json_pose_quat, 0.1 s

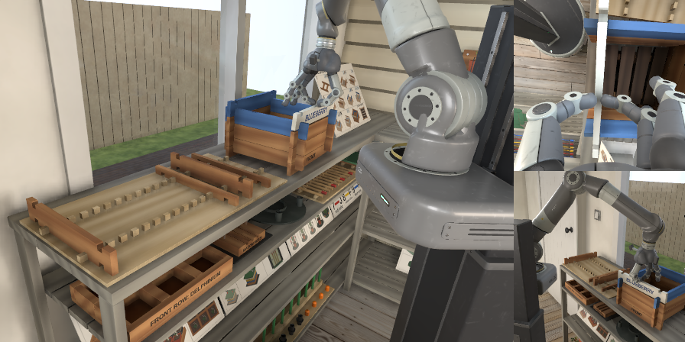R 148 -535 199, 6 10 -99, 81 -59 -1, 5, tips 0 -16 159, 30 94 176, 0 12 161, -30 95 176. Base. Camera 434 618 448, -9 -92 -39, -100 7 6
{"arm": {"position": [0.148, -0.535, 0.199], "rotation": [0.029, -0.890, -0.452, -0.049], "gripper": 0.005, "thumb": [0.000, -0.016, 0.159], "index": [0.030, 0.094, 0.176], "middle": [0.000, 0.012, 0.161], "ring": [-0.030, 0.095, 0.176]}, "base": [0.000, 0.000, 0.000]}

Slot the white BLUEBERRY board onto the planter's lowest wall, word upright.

{"arm": {"position": [0.149, -0.535, 0.195], "rotation": [0.028, -0.890, -0.452, -0.045], "gripper": 0.000, "thumb": [0.000, -0.010, 0.155], "middle": [0.000, 0.002, 0.155]}}
